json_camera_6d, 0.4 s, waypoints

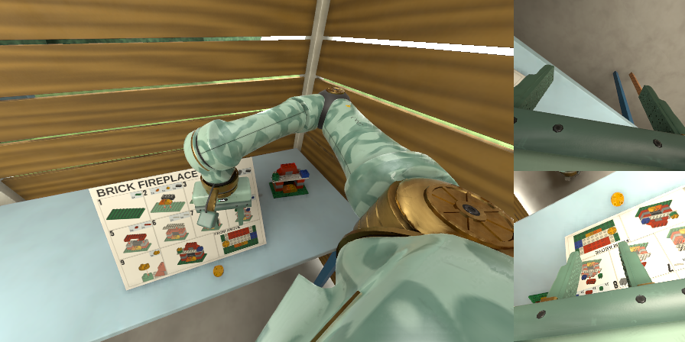R -69 121 415, 0 76 65, -99 10 -11, 48. L -382 315 92, -1 77 64, -66 48 -57, 110. Base. Head -48 40. Camera 1310, 0 -77 -64
{"right": {"position": [-0.069, 0.121, 0.415], "rotation": [0.147, 0.642, -0.753, -0.989, 0.095, -0.112], "gripper": 0.048}, "left": {"position": [-0.382, 0.315, 0.092], "rotation": [0.748, 0.431, -0.505, -0.664, 0.478, -0.575], "gripper": 0.110}, "base": [0.000, 0.000, 0.000], "head": [-0.839, 0.699]}

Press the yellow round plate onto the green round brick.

{"right": {"position": [-0.109, 0.202, 0.443], "rotation": [0.172, 0.640, -0.749, -0.985, 0.106, -0.136], "gripper": 0.048}, "left": {"position": [-0.382, 0.315, 0.092], "rotation": [0.744, 0.430, -0.511, -0.668, 0.478, -0.570], "gripper": 0.110}, "base": [0.000, 0.000, 0.000], "head": [-0.839, 0.699]}
